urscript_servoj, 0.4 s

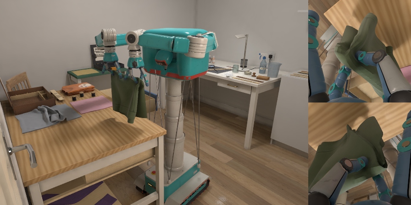R joints 85 27 -59 81 85 -103 -113, 486 -57 1080, 1 0 -100, -100 -3 -1, 5, tips 0 9 118, 83 0 119, 0 27 121, -75 0 122. L joints 84 43 -64 91 -88 97 66, 486 147 1075, 0 0 -100, 100 3 0, 2, tips 0 -1 119, 75 0 122, 0 -17 120, -85 0 118. Torso joints 504. Base. Camera 1227 991 1383, -67 -65 -35, -69 72 -2
servoj([1.4810, 0.4731, -1.0224, 1.4079, 1.4798, -1.7940, -1.9766]) # right
rq_move(245) # right
set_thumb([0.000, 0.009, 0.118]) # right
set_index([0.083, 0.000, 0.119]) # right
set_middle([0.000, 0.027, 0.121]) # right
set_ring([-0.075, 0.000, 0.122]) # right
servoj([1.4594, 0.7551, -1.1152, 1.5818, -1.5441, 1.7011, 1.1442]) # left
rq_move(251) # left
set_thumb([0.000, -0.001, 0.119]) # left
set_index([0.075, 0.000, 0.122]) # left
set_middle([0.000, -0.017, 0.120]) # left
set_ring([-0.085, 0.000, 0.118]) # left
set_torso([0.504])
set_base([0.000, 0.000, 0.0000])

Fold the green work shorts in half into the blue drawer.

servoj([1.4811, 0.4690, -1.0244, 1.3927, 1.4780, -1.7918, -1.9887]) # right
rq_move(255) # right
set_thumb([0.000, 0.024, 0.105]) # right
set_index([0.085, 0.000, 0.117]) # right
set_middle([0.000, -0.003, 0.105]) # right
set_ring([-0.076, 0.000, 0.121]) # right
servoj([1.4589, 0.7497, -1.1176, 1.5672, -1.5462, 1.7002, 1.1338]) # left
rq_move(255) # left
set_thumb([0.000, -0.018, 0.105]) # left
set_index([0.076, 0.000, 0.121]) # left
set_middle([0.000, 0.008, 0.104]) # left
set_base([-0.096, 0.000, -0.0016])
